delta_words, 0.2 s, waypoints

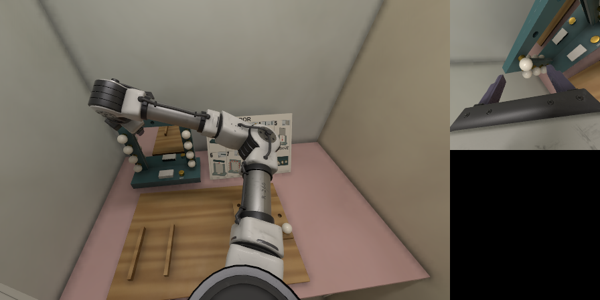R -329 312 483, -36 69 63, 72 63 -28, 86. Base. Head 15 42. Camera 669, 0 67 74, 100 0 0

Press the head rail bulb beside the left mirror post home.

R right 3 up 4 away 7 tipnear 9 cw 3 tipleft 3 B500500500
